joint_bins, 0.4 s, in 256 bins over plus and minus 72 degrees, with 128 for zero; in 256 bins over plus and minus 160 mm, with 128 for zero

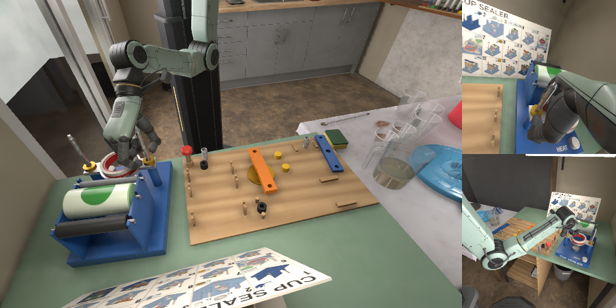R joints 65 7 106 16 -76 -1, 386 -449 921, 23 11 -97, 52 -85 3, 22, tips 22 28 129, 22 85 130, 8 54 87, -14 48 78. Torso joints 720. Camera 851 -519 1328, -57 44 -69, 62 79 -1

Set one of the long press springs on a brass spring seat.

117 133 141 103 111 131 45 128 128 128 128 128 128 128 128 128 128 128 129 128
